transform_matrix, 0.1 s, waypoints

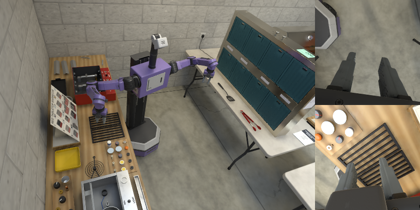R 236 -589 283, 0 0 -100, -71 -71 0, 40. L 340 461 315, 0 0 -100, 82 58 0, 40. Base. Camera 1141 -977 1444, -49 52 -70, 62 77 14
right matrix: 0.706 -0.709 -0.001 0.236 -0.709 -0.706 0.001 -0.589 -0.002 0.000 -1.000 0.283; gripper: 0.040
left matrix: -0.575 0.818 0.003 0.340 0.818 0.575 -0.004 0.461 -0.005 0.000 -1.000 0.315; gripper: 0.040
base: 0.000 0.000 0.000

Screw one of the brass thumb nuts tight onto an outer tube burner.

right matrix: 0.706 -0.709 0.002 0.233 -0.709 -0.706 0.001 -0.589 0.001 -0.002 -1.000 0.284
left matrix: -0.569 0.822 0.007 0.339 0.822 0.569 0.001 0.461 -0.003 0.006 -1.000 0.316
base: 0.043 0.002 0.086
